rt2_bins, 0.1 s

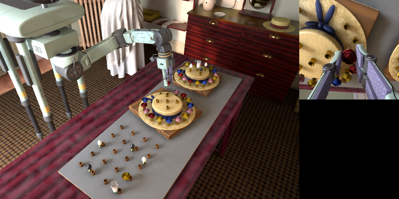R 670 275 959, 17 1 -99, -9 100 -1, 25. Base. Camera 1152 -604 1639, -44 64 -63, 82 57 1

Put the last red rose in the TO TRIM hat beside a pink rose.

0 129 130 124 128 128 128 211 128 128 128
